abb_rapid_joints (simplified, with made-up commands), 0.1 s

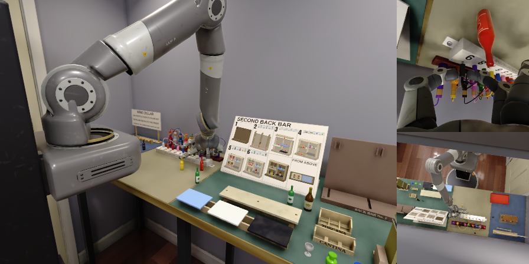R joints 23 49 25 118 -44 -18 -86, 649 108 914, 49 42 -76, -64 76 1, 15, tips 0 -21 158, 30 125 157, 0 18 160, -30 124 157. Torso joints 860. Base. Camera -106 -501 1275, 73 64 -25, 66 -75 1
MoveAbsJ [23.4,48.9,25.1,118.0,-43.6,-18.4,-86.1], v10, fine, tool0;
g_MoveTo 15.3;
Set_thumb [0.0,-20.9,157.8];
Set_index [30.3,124.6,157.0];
Set_middle [0.0,17.7,159.8];
Set_ring [-30.3,124.5,157.1];
Set_torso [859.6];
Set_base [0.0,0.0,0.0];

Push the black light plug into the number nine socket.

g_MoveTo 9.7;
Set_thumb [0.0,-15.9,157.8];
Set_index [30.3,124.5,157.2];
Set_middle [0.0,12.7,159.8];
Set_ring [-30.3,124.1,157.5];
